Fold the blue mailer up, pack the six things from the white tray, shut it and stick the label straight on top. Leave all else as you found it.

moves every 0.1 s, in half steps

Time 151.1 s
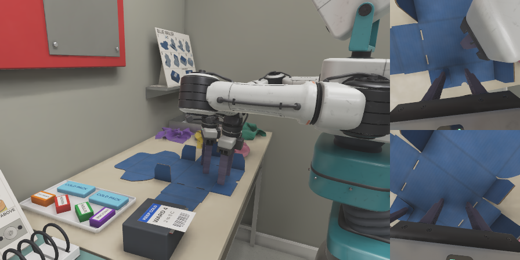C515 R512604490494600500493500600070e582520521 L528601462493599511540493591061e502516389

L490450484
L479438461
L470442437
L476464452
L490490483
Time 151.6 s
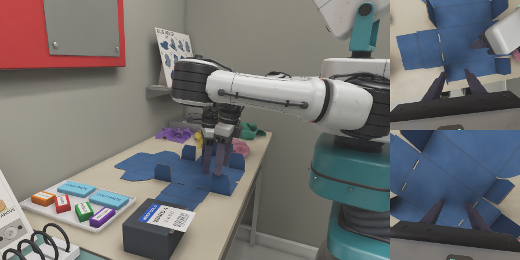C515 R512604490494600500493500600070e582520521 L524587451493599512540492591061e499509376

hold
L498502502
hold
hold
L502512470502498518496
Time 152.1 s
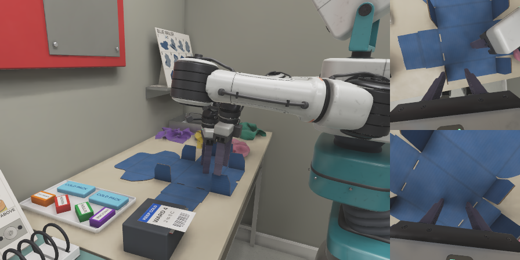C515 R512604490494600500493500600070e582520521 L523587450491599511540493592061e499508375

L508522443505496537500
L510528445505496535500
L507530465503498523500
L502522482501500510496
hold
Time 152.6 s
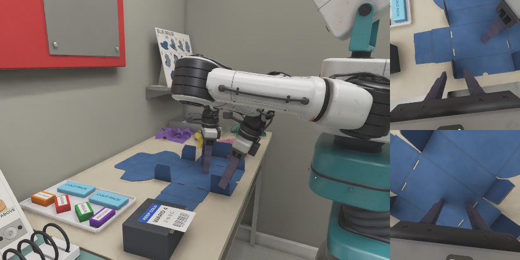C515 R512604490494600500493500600070e582520521 L526593440468594514539499592053e499508376

L498502500498500500496
hold
L498502502498500500496
hold
L498502502500500500496
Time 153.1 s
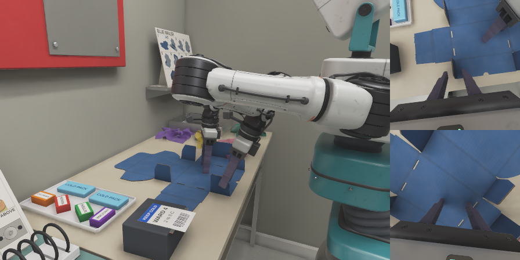C515 R512604490494600500493500600070e582520521 L526593440468594513539500592041e499508377

hold
L498502502500500498496
hold
L498502500500500500496
hold
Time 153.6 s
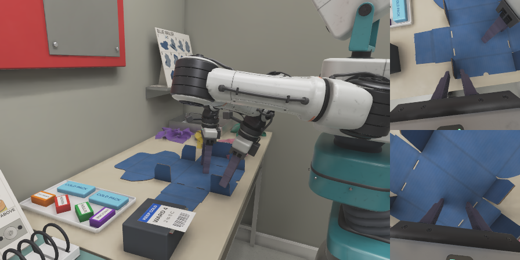C515 R512604490494600500493500600070e582520521 L526593440468594514539500592033e499508377

L500502502500500500496
hold
L498502502500500500496
hold
L498502502498500500496
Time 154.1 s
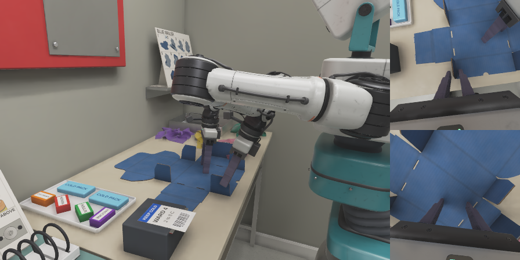C515 R512604490494600500493500600070e582520521 L526593440468594513539500592021e499508377

hold
L498500502500500498496
hold
L498502500500500500496
hold
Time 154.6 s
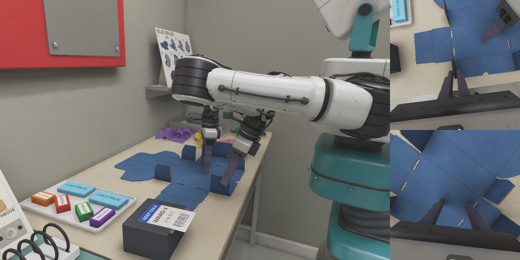C515 R512604490494600500493500600070e582520521 L526593440468594513539500592013e499508377

L498502502500500500497
hold
L498502502500500500497
hold
L498502500500500498497
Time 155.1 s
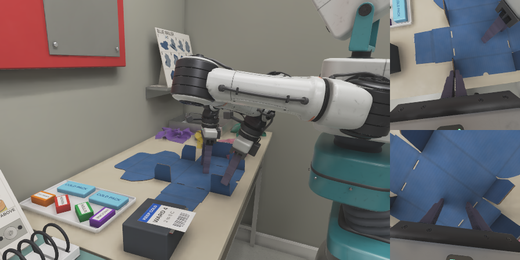C515 R512604490494600500493500600070e582520521 L526593440468594514539500592003e499508377

hold
L498502500498500500500
L498502500
hold
L498502498498500500506
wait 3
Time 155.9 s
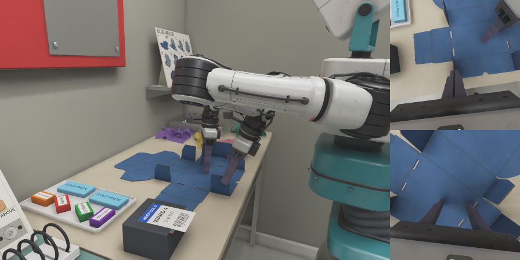C515 R512604490494600500493500600070e582520521 L526593440468594514539500592002e499508377

L496500499
L490494503
L481488505500498502500
L470480512
L464478515503498506506
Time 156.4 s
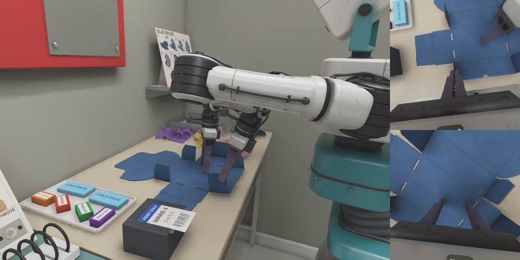C515 R511604489493600500494500600070e582520521 L523591441469594513539500592003e499507375

L461480517503498508500
L457484520503498508500
L457488522503498506500
L455494522505498507500e502490498
L453500522505498507500
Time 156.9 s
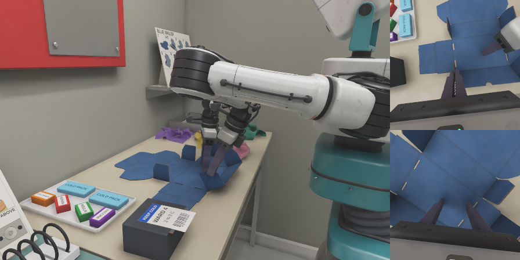C515 R511604489492600500495500600070e582520521 L515588444466593515540500592003e499504373

L455506522503498506500
L457514522503498506500
L459518521503498506500
L461524517503496506500
L466528515
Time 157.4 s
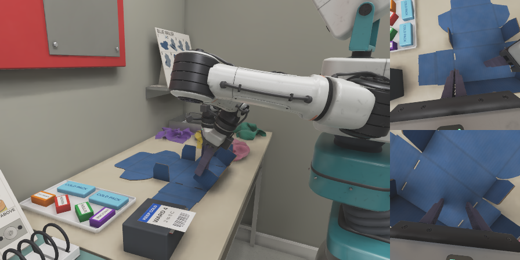C515 R511604489492600500495500600070e582520521 L504590449461591517539499592003e499506373

L472530514499498504500
L476532511499500504500
L481534509
L483532506500498502527
L490526503
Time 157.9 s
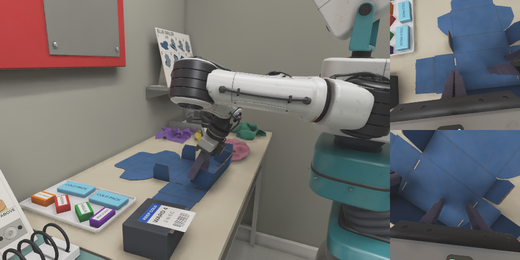C515 R511604489492600500495500600070e582520521 L499595451460590518540499592003e499509374

hold
hold
hold
hold
L500496502
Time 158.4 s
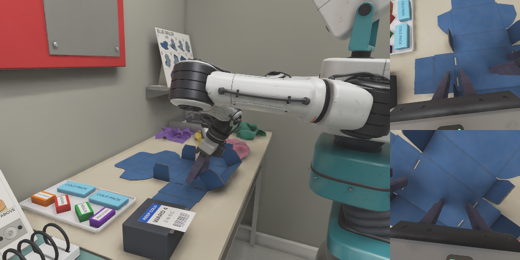C515 R511604489493600500495500600070e582520521 L499597451460590517539500592030e499510374

L500464502
L495432503
L479428509497500494500
L459440519494500487500
L431464531491500479500
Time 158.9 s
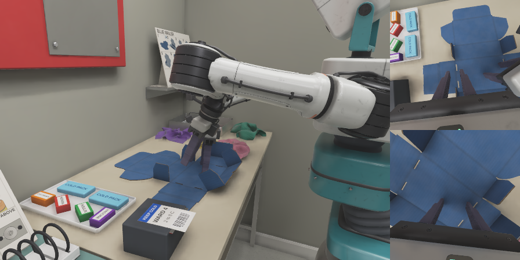C515 R511604489493600500495500600070e582520521 L492580454466593515539500592030e499503372

L412488540487500474500
L414500539487500474500
L425500534491500479500
L431502531492500483500
L446520525494500487500
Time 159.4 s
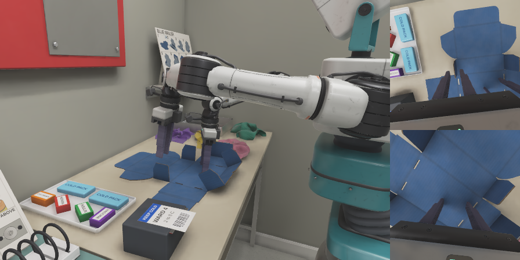C515 R511604489493600500495500600070e582520521 L471580463487599505539500592030e501507386

L463540517495500491500
L481538507
L492520503500500500500
hold
hold
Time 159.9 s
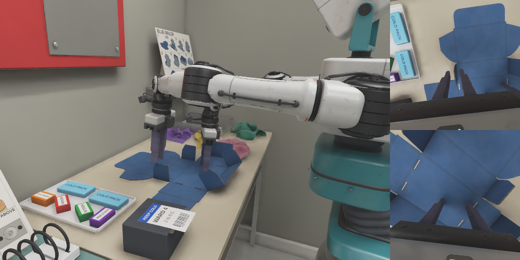C515 R511604489493600500495500600070e582520521 L468585464491599504539500592030e503512393

hold
L493524507500502500493
L488546511500504500500
L491550509500504500500
L495540505500502502504
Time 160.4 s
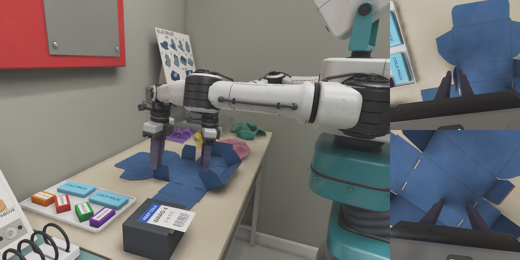C515 R511604489493600500495500600070e582520521 L466594465491599504541500591023e504516395

L497522504
hold
hold
L498502502500500498494
hold
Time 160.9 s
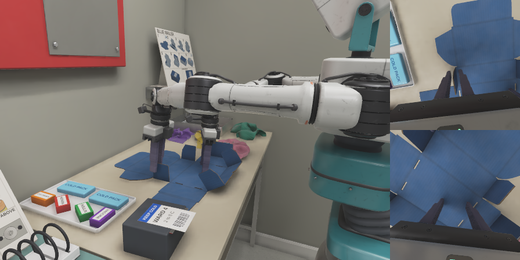C515 R511604489493600500495500600070e582520521 L466595466491599505541500591024e504517396

hold
hold
hold
L498502502500500500494
hold
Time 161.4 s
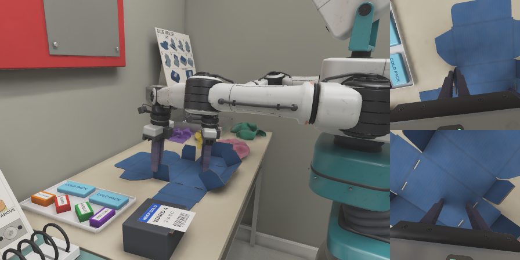C515 R511604489493600500495500600070e582520521 L466595466491599505541500591012e504517396

L498502502500500500496
hold
L500502500500500500497
hold
L498502500498500500500
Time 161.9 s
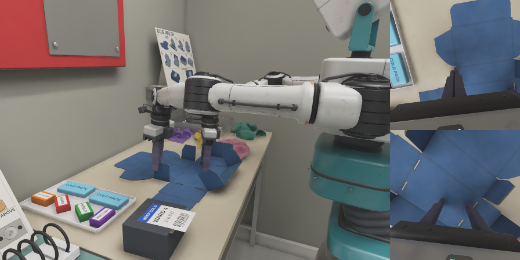C515 R511604489493600500494500600070e582520521 L467595466490599505541499591002e504517395

hold
hold
hold
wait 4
L505494497500500502500
L511486493501500504500
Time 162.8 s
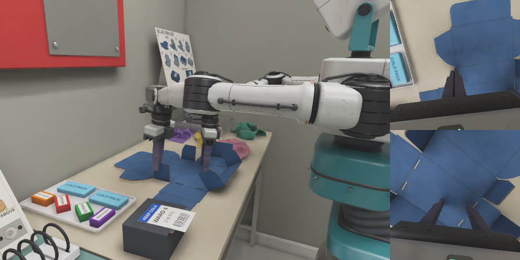C515 R511604489493600500494500600070e582520521 L467595465489599505541500591002e504517395

L519478491501500504500
L528474488501502504500
L532476488502502502500
L536480489502502500500
L540484489502502500500
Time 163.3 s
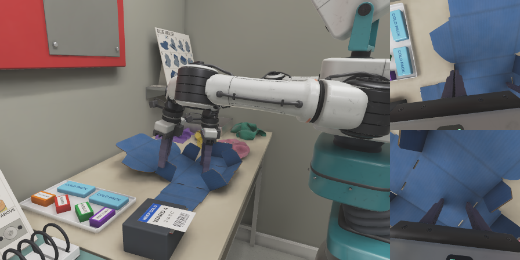C515 R511604489493600499492500600070e582520521 L473590462481598508540500592003e501511384

L542490488502504502500
L544496488502504502500
L546502488500504500500e497488479
L546510488500506498500e498490486
L546518486500506498500
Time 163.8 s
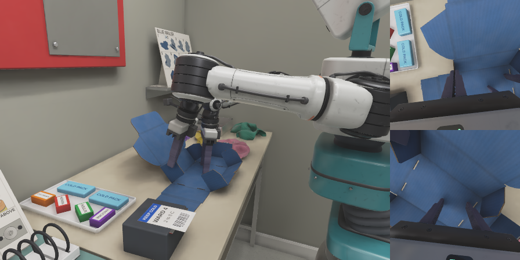C515 R512604489493600500492500600070e582520521 L482587458473596512540500592003e499507377

L544526488500504498500
L540532489498504498500
L538536489498504498500
L531538492498504498500
L521532497
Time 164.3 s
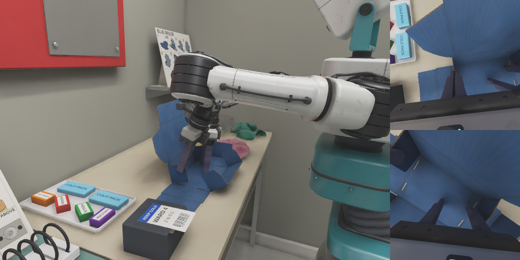C515 R512604489493600500492500600070e582520521 L490591454469594514540500592003e499507374

hold
L506522503497504494500
hold
hold
R503496506500504498497 L501526504
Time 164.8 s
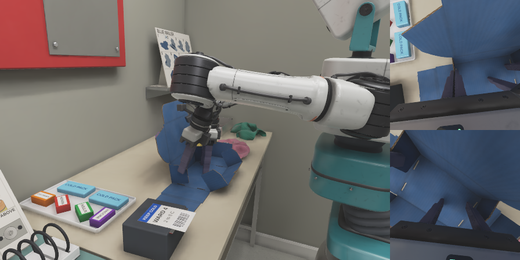C515 R512604489493600500492500600070e582520521 L490591454470594513540500592003e499507374

R503466505 L501532504
R502426500 L502532500
R506402497500502500500
R512400498500512500497
R516412500498526500500
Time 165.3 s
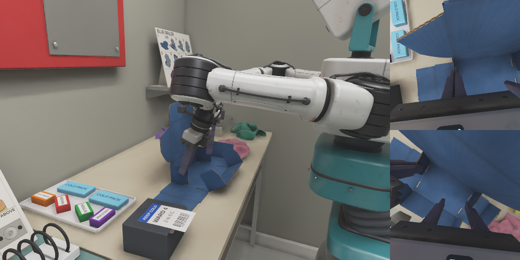C515 R515582489493600500500500600064e585510523 L491593455470595514541500591002e499508375

R525448506496554497497
R533484511496582497500
R535502513494594497497e528488520
R535502511494596499500e526486518
R537502511496596499497e528488518
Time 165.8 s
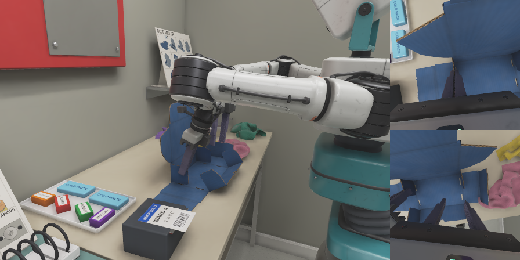C515 R523577491494600501565503576058e592504528 L491593455471595514541500591002e499508375

R537502513496594497500e530490518
R537502511494594497497e526492516
R535502511494596499500e528492516
R535502511494596499497e530492516
R535504511494590497500
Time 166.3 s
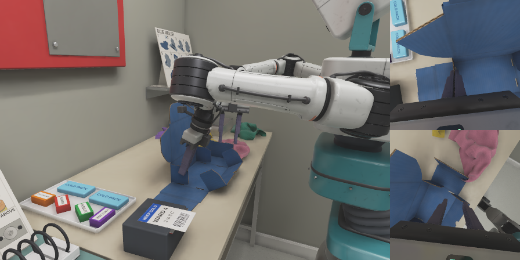C515 R534577494495600502600505495049e600501533 L491593455471595514541500591002e499508375

R523522507496564497497
R512538504498534498500
R504530503500514500497
R500512502500504500500
R498502502500500500497
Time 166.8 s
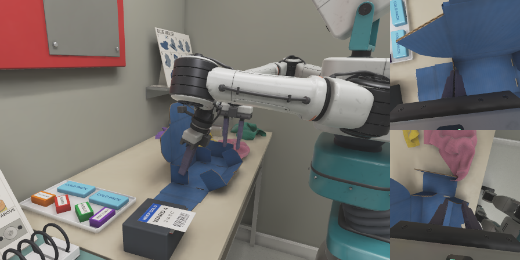C515 R538582495497600501593504463040e603503535 L491593455471595513541500591002e499508375

hold
hold
R496502501
hold
R498508500500502500500
R499516496500508500500
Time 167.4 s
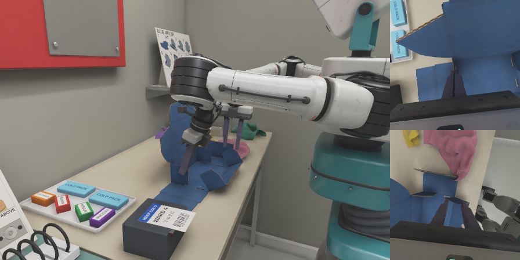C515 R538583495496600502592504461040e602504535 L491593455471595513541500591002e499508375

R494520497500508498500
R492516503
R487508506
R481506509
R472506514
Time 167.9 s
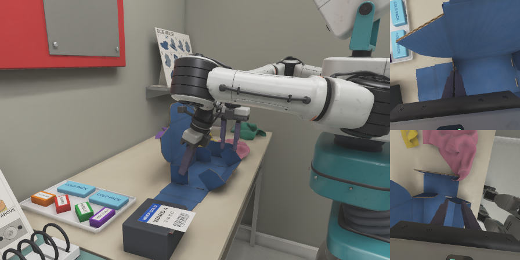C515 R535584495497600502591503459040e600505534 L491593455470595514541500591002e499508375

R467510518
R465512517500500502500
R465516517
R465518517
R465520517
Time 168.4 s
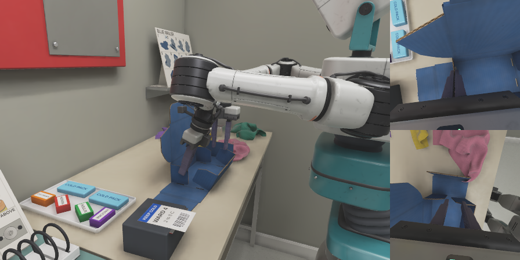C515 R526585500497600501591503459040e595506531 L491593455470595514541500591002e499508375

R467524518
R470528516
R476528513
R489528507
R500526502
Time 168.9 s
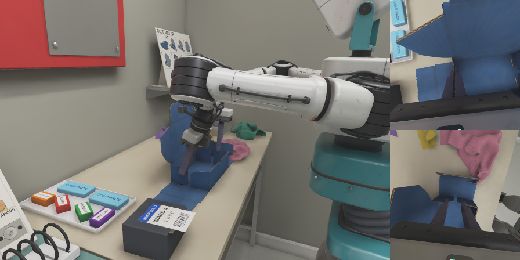C515 R520587502496600501591504459038e591509528 L491593455470595514541500591002e499508375

R502528500
R504530501
hold
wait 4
L496520499499500496522
hold
